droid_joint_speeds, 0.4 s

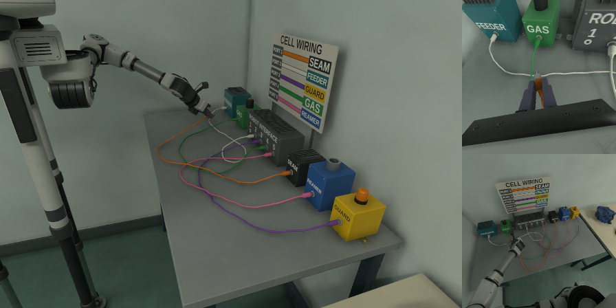R joints -73 103 109 122 138 53 -85, 784 149 102, 69 16 -71, 22 -97 0, 14. Torso joints 687. Base. Camera 190 -971 583, 48 74 -48, 85 -53 3

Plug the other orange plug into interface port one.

[0.40, -0.07, 0.07, -0.27, -0.09, -0.33, 0.36, 1.00, -0.005, 0.000, 0.000, 0.000]
